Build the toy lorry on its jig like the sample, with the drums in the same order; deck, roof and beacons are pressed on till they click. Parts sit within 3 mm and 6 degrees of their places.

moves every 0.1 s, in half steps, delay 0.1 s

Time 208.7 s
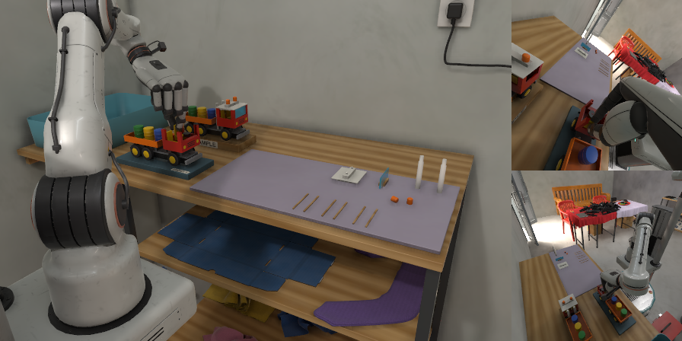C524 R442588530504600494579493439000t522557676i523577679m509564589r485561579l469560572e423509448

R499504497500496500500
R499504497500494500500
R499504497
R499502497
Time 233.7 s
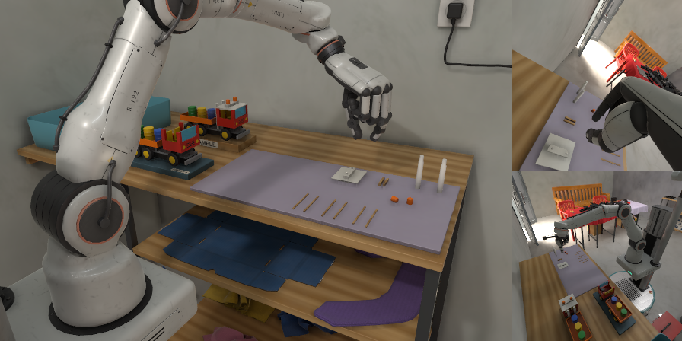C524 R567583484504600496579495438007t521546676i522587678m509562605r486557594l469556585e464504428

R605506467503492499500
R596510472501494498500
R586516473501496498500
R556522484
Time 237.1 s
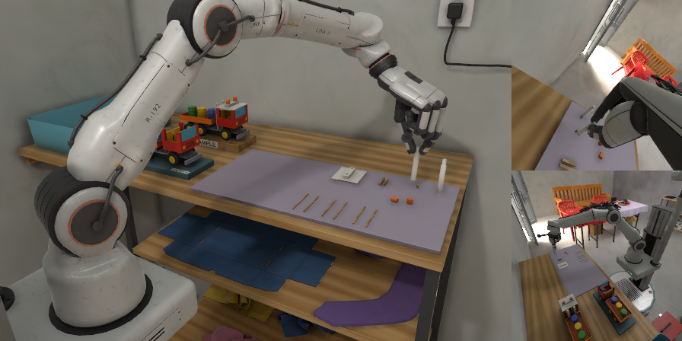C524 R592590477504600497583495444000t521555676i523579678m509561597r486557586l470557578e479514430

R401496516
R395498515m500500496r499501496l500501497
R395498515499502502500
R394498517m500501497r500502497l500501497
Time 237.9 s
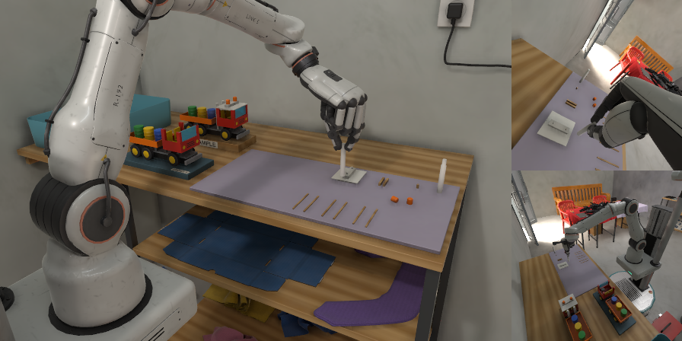C524 R548589484505600497582494443000t521554676i523579678m510563589r486560580l469560572e455498422

R394498517
R391496517501500503500
R396492518
R396488522
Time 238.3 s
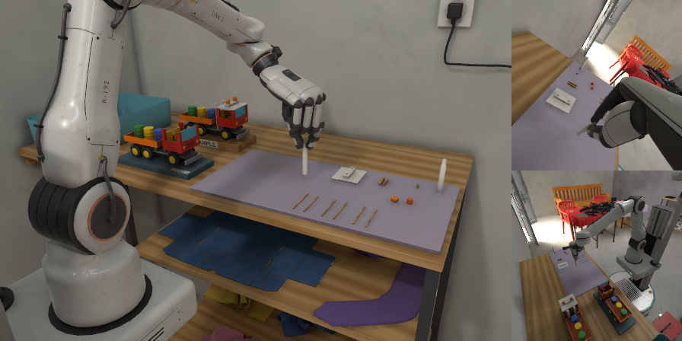C524 R525589488506600497582493444000t521554676i523579678m510564589r486560579l469560572e445494418

R398482526
R399476528
R402468532
R404464536
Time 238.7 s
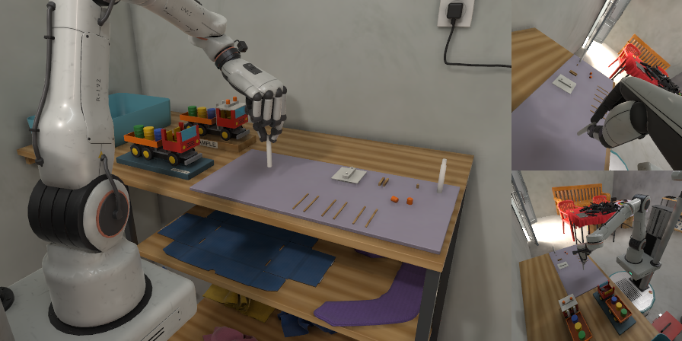C524 R503584494506600497582493443000t521554676i523579678m510564589r486560580l469560572e439493416

R411460537
R412456538
R412454538
R412454539
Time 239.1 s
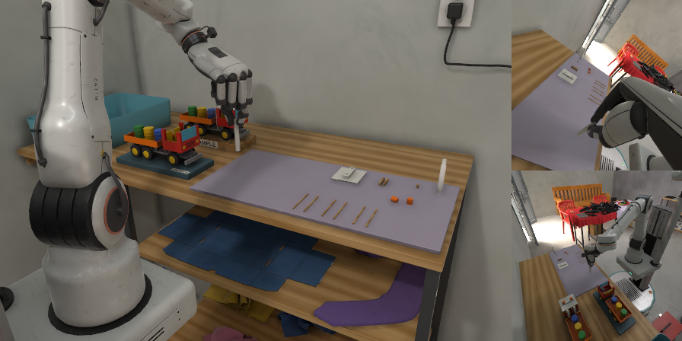C524 R483575502506600497582493443000t521554676i523579678m510564589r486560580l469560572e435493417

R409454540
R412458539t503512496i501489496r499501500
R412458539
R412462539
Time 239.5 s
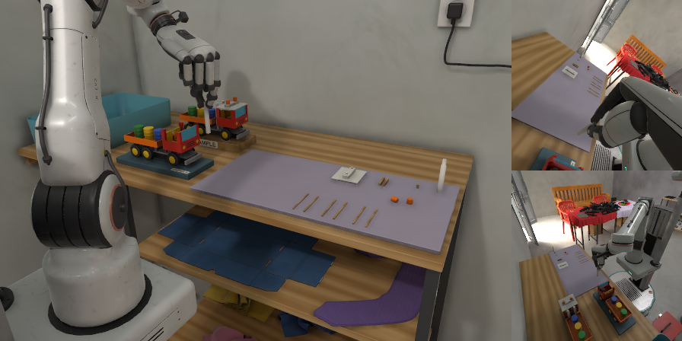C524 R464566510506600496582493443000t522554676i523579678m510564589r486561580l469560572e431495423

R408468542
R412480539
R415494537
R430510531
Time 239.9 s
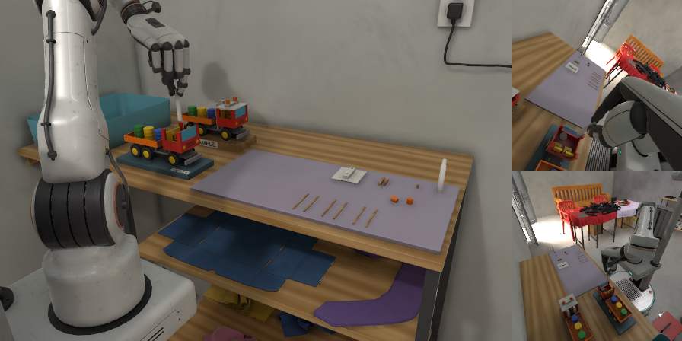C524 R444560519506600496582493443000t522554676i523579678m510564589r485561580l469560572e425499432

R447532524
R464552517
R482566509
R494572503
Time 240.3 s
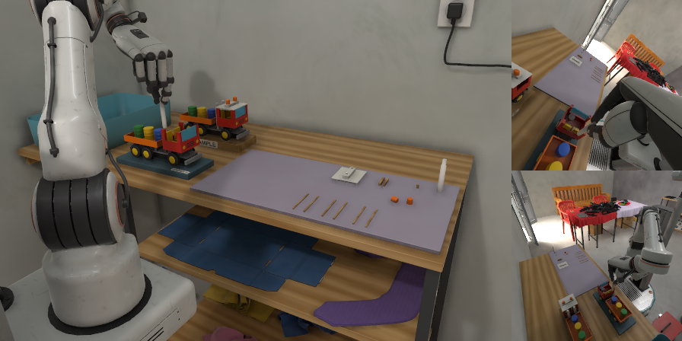C524 R434568524506600496582493443000t522554676i523579678m510564589r485561580l469560572e421503439

R500558500
R501538498
R501516498
hold
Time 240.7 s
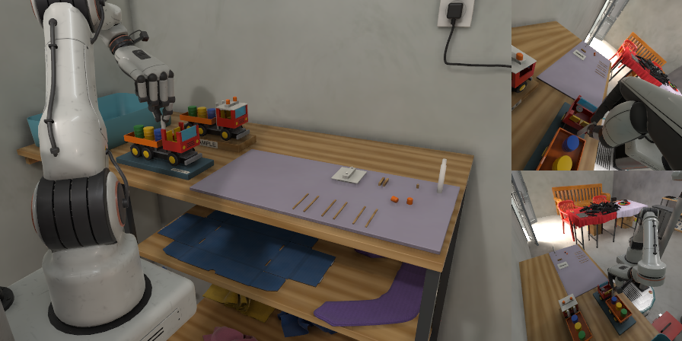C524 R434580524505600496582493443000t522554676i523579678m510564589r485561580l469560572e421504440

hold
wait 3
R502498496
hold
hold
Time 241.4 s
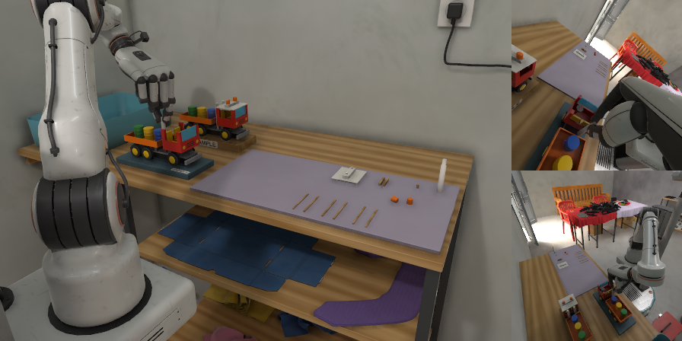C524 R434580524505600496582494443000t522554676i523579678m510564589r485561580l469560572e421504440

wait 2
R501502498
R501506498
R499510497
R499508497
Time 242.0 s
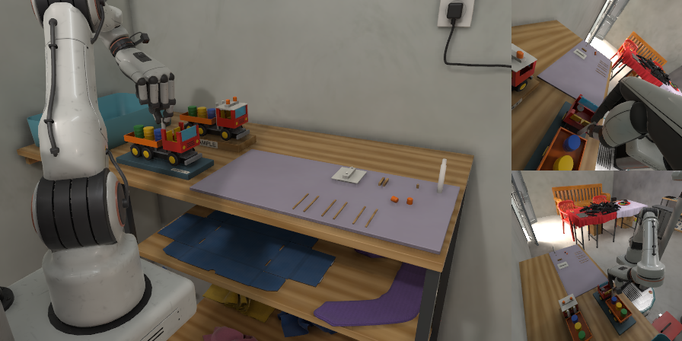C524 R434581524505600496582494444000t522554676i523579678m510564589r485561580l469560572e421504440

R501506498
R501506498
R501508498
R501510498
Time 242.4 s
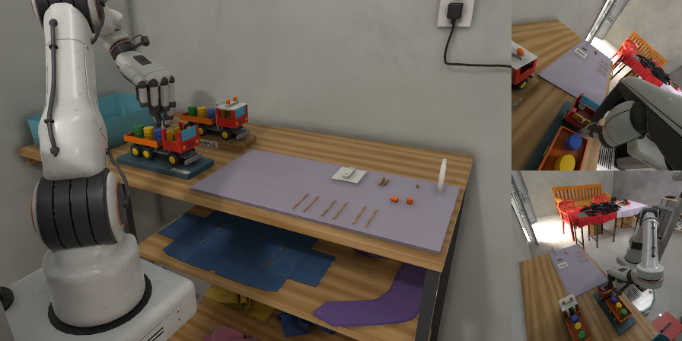C524 R434583524505600496582494443000t522554676i523579678m510564589r485561580l469560572e421504441

R501510498
R501508498
hold
R499502497
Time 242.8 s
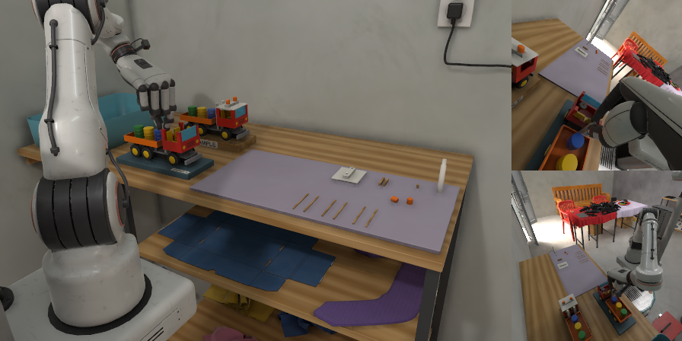C524 R434585524505600496582494443000t522554676i523579678m510564589r485561580l469560572e420505441

hold
R501498498
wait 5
Rt501511497i502490497
R500498496t501505499i501495499
R500496496t500499500i500500499
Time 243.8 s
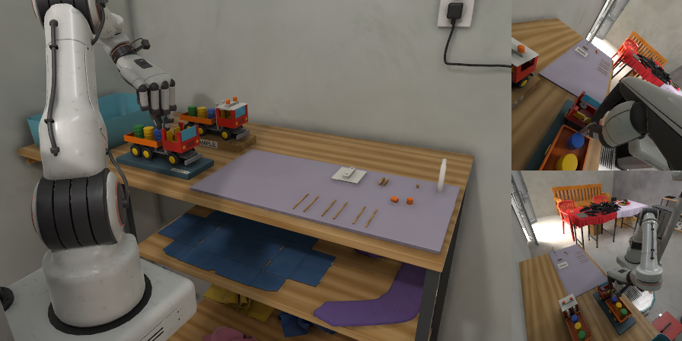C524 R434585525505600496582494443000t522554676i523579678m510564589r485561580l469560572e420505441

Ri499501500
Rt500499500i499502500
Rt501498500i500502500
R501496498t501497500i500503500
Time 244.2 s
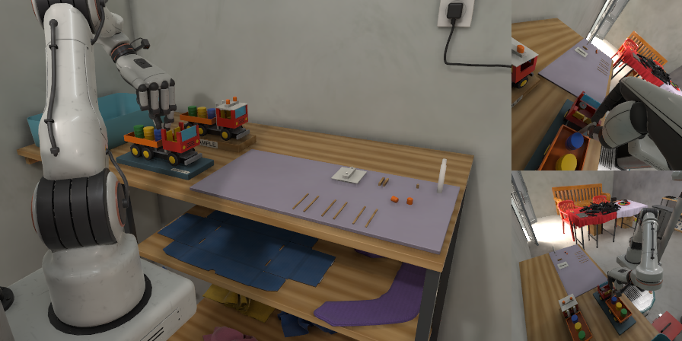C524 R434585524505600496582494443000t521553676i523581678m510564589r485561580l469560572e420505441

R501486498
R505474496t500498500m500500503r500499502l500499502
R523462492t499497500i499503500m500498510r501499505l500497508
R545460483t499497500m500499507r501498505l500498505
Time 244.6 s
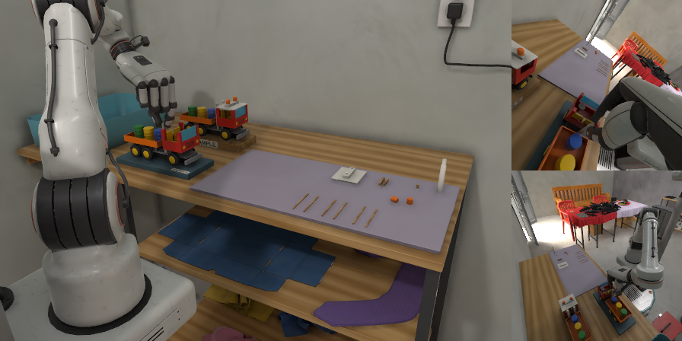C524 R434582524505600497582494444003t522550677i523584678m510564589r485561580l469559572e421504440

R572472475m500496507r501498509l501498508
R592484467m499498506r500498507l502499505
R603494464r499500505l501499505
R603500464r499500503
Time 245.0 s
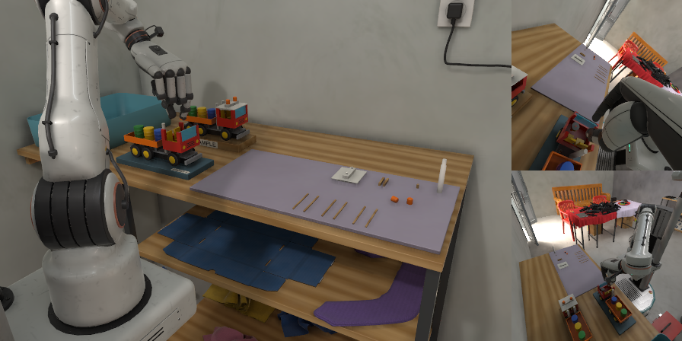C524 R448576520504600497582494444005t521547677i522587678m510560600r487558590l469556582e426500434

R605502465m500501503r500500503l500500502
R602504465
R602504465m500501502r500499501
R600504465m500501502
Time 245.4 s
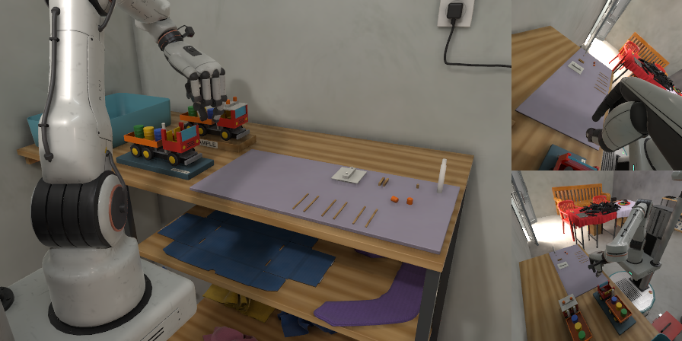C524 R471577513504600497582495444006t521547676i522587678m509561604r486558593l469556584e432496427

R603504464
R603504464
R603504464
R603504464
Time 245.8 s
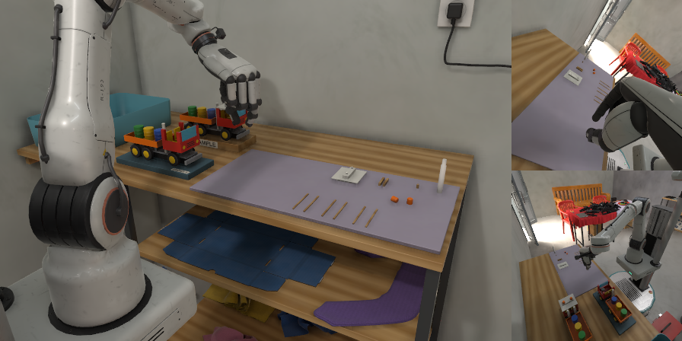C524 R493578505503600497582495444006t521547676i522587678m509561606r486557593l469556585e438495423

R603504464
R603504464
R601504467
R601504467
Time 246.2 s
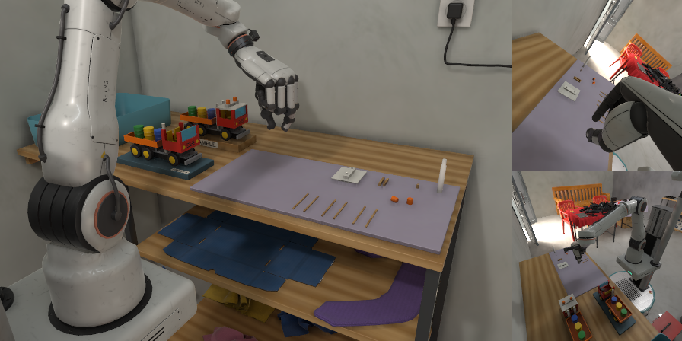C524 R515580498503600497582495444006t521547676i522587678m509561606r486557593l469556585e443495421

R602504465
R600504465
R603504464
R602504465
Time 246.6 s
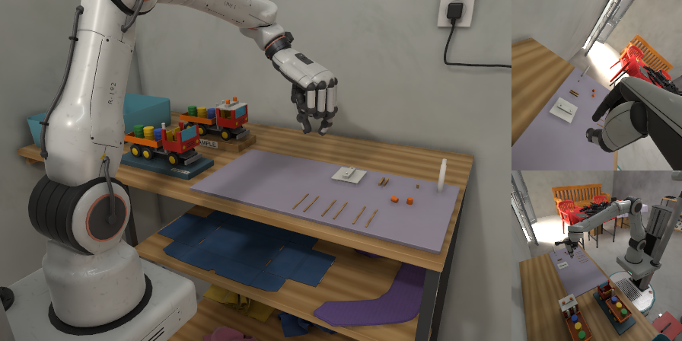C524 R537581491503600497582496443006t521547676i522587678m509561606r486557593l469556585e450497422

R602504465502502496500
R602504465
R602504465
R601504467
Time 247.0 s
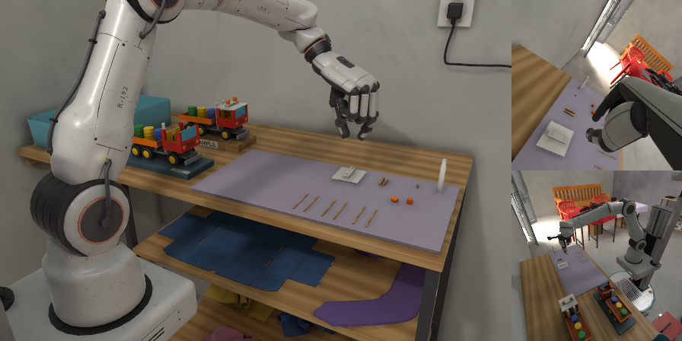C524 R560582483503600497582496443006t521547676i522587678m509561606r486557593l469556585e459500424

R599504466
R602504465
R604504466
R601506467
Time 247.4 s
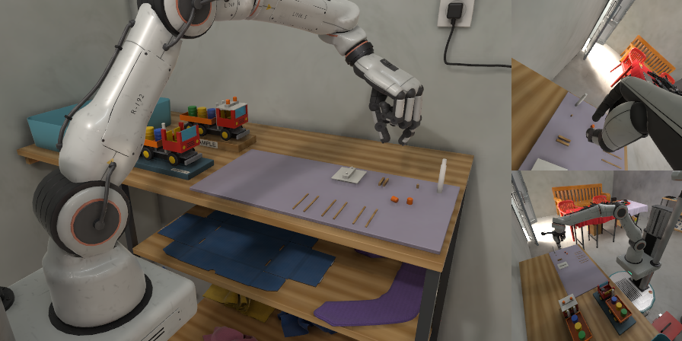C524 R582583476503600497582496443006t521547676i522587678m509561606r486557593l469556585e471507426

R594510468
R580516472
R554522483
R526524493
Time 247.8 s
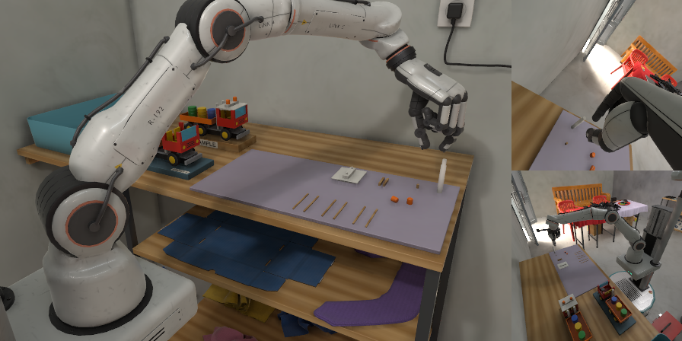C524 R602586470503600497582496443006t521547676i522587678m509561606r486557593l469556585e484517428

R507514499
R499504502
hold
hold
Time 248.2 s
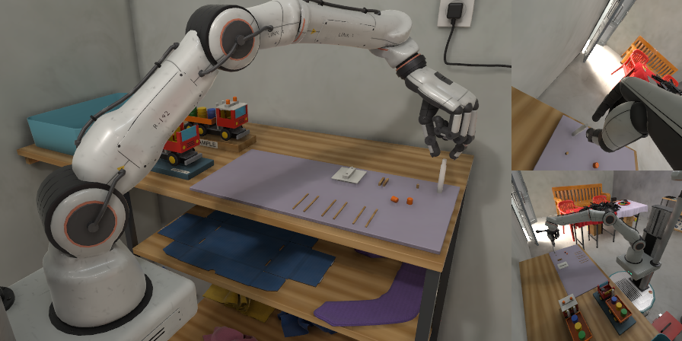C524 R606590469504600498582495443006t521547676i522587678m509561606r486557593l469556585e486519428

hold
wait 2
R496498500
hold
hold
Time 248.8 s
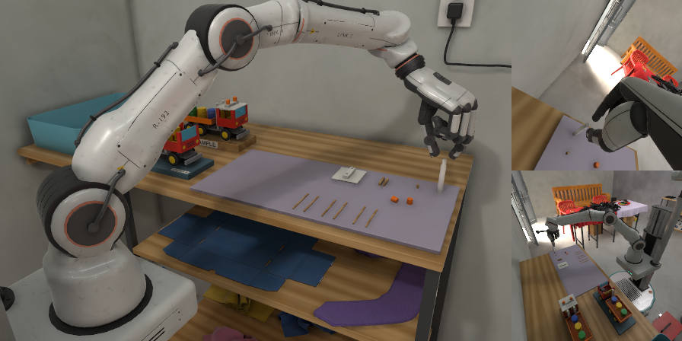C524 R605590469504600498582495443006t521547676i522587678m509561606r486557593l469556585e486519428

hold
R504508505499500502500
R510518507
R508526506
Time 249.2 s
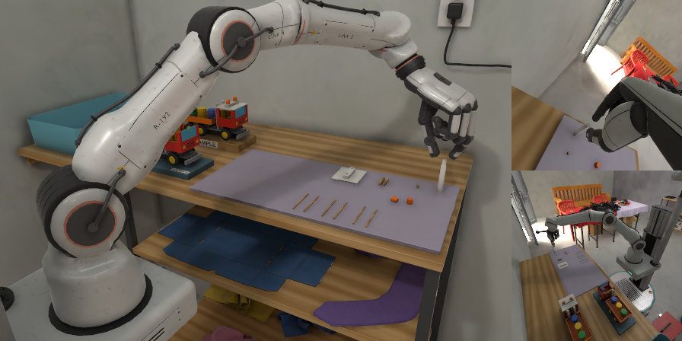C524 R606591470503600497582496443006t521547676i522587678m509561606r486557593l469556585e487520429

R502522501t500502500i500497500
R498512499t500505500i501495500
R498504499i501495500
Rt500504500i501495500
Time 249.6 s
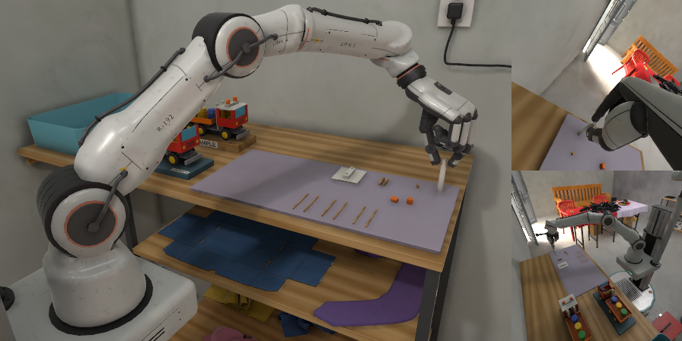C524 R607595470503600497582496443001t521550677i522583678m509561606r486557593l469556585e488522430

Rt500504500i500495500
Rt500504500i500495500
Rt500501499i500498499
Rt500506498i501494498m500500497r500500498l501500498
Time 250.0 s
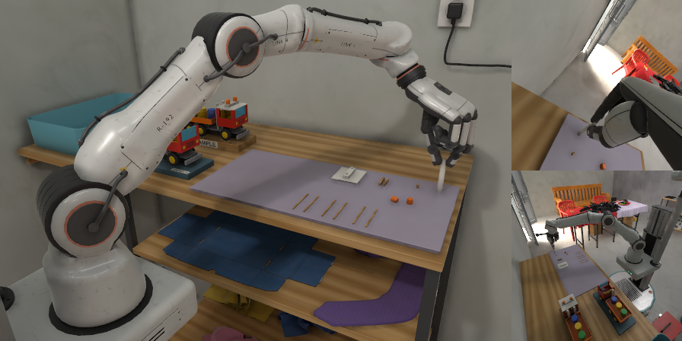C524 R607595470503600497582495443000t521553677i523580679m509561606r486557593l469556585e488522430

Rt501510496i502489496m500499495r500500496l501501496
R498496499t501512496i502488496r500500496
R498484499t502512496i502488496m500500495r500500496l501501496
R496472500m500500495r500500496l501501497
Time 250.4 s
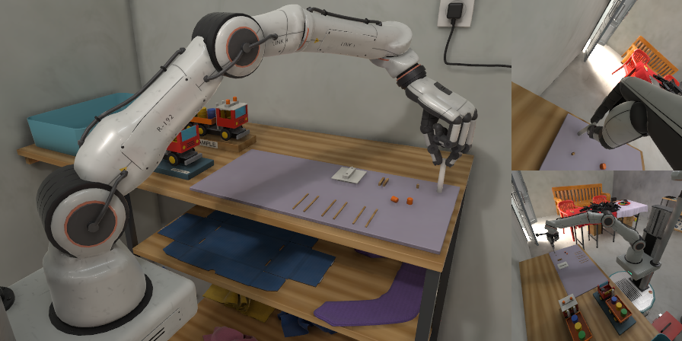C524 R607595470503600497582496443000t521553676i523578678m509561601r486557590l470557581e488522430

R483470502r500501496l501501497
R465476506m500500496r500501496l500501497
R439484513m500500496r500501496l500501497
R413490520
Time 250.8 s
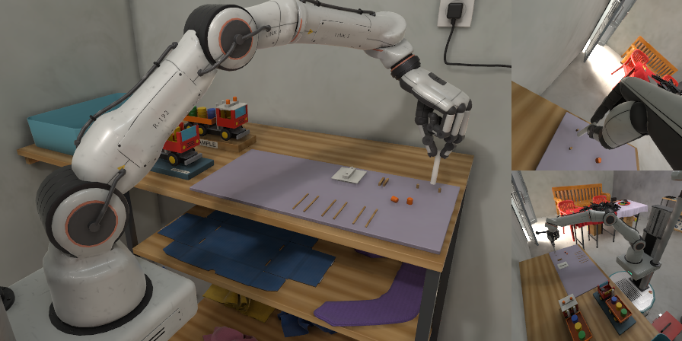C524 R602590471504600497582495443000t521554676i523578678m509561596r486558585l470558577e485519429

R397494525m500500496r500501496l500501497
R390498524
R389498525m500501497r499502498l500501497
R389498525
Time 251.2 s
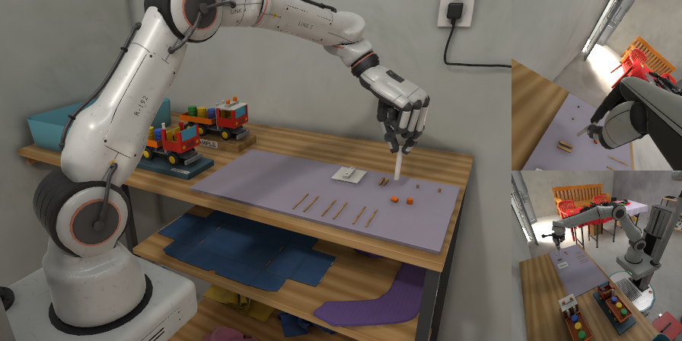C524 R580589477505600497582495443000t521554676i523578678m509562592r486559581l469559573e472507427

R389498525m500502498r499502499
R392498525
R391500526
R392500525
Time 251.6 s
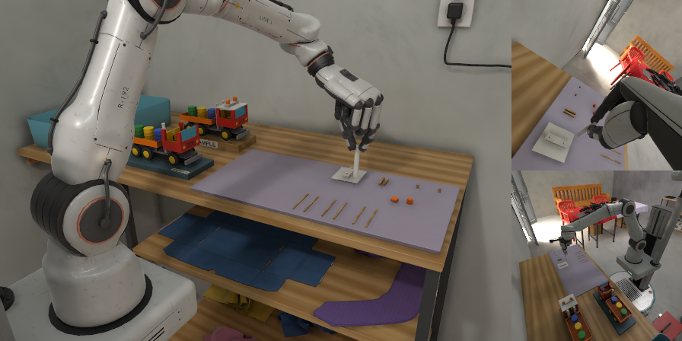C524 R556589482505600497582494443000t521554676i523578678m509564590r485560580l469560572e459500423

R392498525
R391496526
R390496528
R390494528
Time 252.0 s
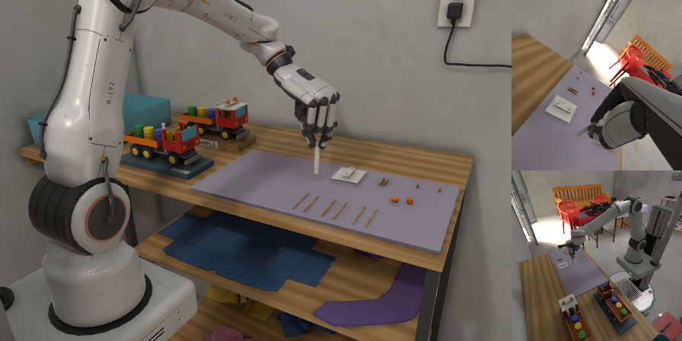C524 R533589488505600497582494443000t521554676i523578678m509564589r485560580l469560572e449496420

R393486532
R394480534
R399474537
R403468539
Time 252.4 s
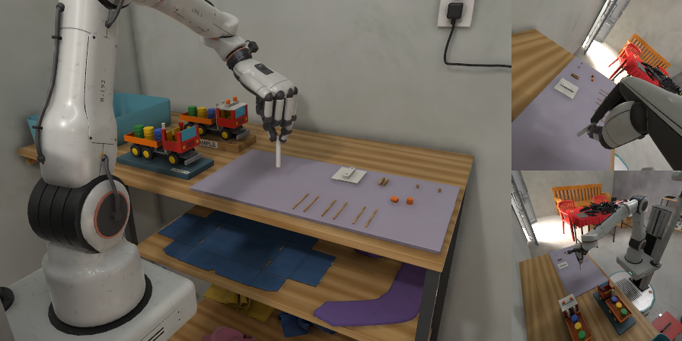C524 R509585495505600497582494443000t521554676i523578678m509564589r485560580l469560572e441494419

R407460544
R408454546
R408452546501500503500
R410454546
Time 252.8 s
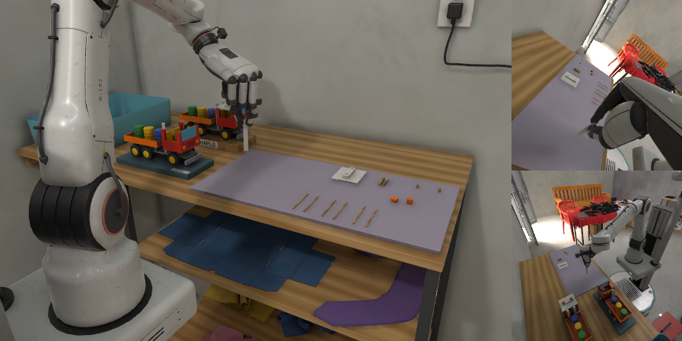C524 R489576505505600497582494443000t521554676i523578678m509564589r485560580l469560572e437494421

R412452546
R412452546
R410456546
R410460547
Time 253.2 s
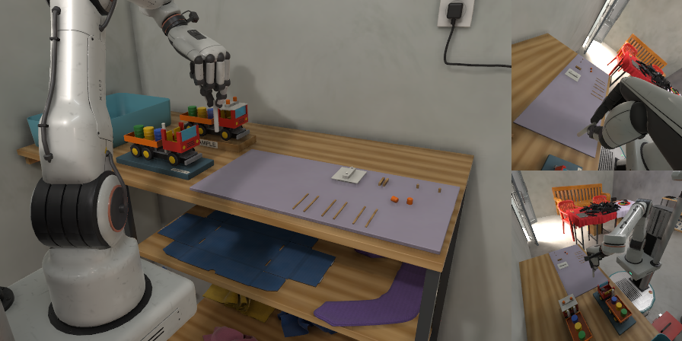C524 R470566515505600497582494443000t521554676i523578678m509564589r485560580l469560572e432497427

R407464548
R409474549
R415488546
R425506540
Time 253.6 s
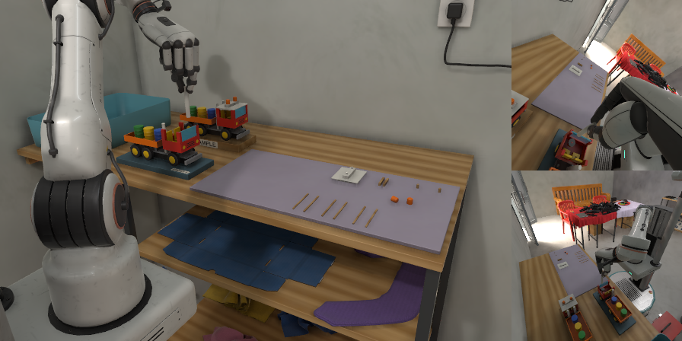C524 R450559525505600497582494443000t521554676i523578678m509564589r485560580l469560572e427502438

R444528529
R459548522
R477566513
R491574504
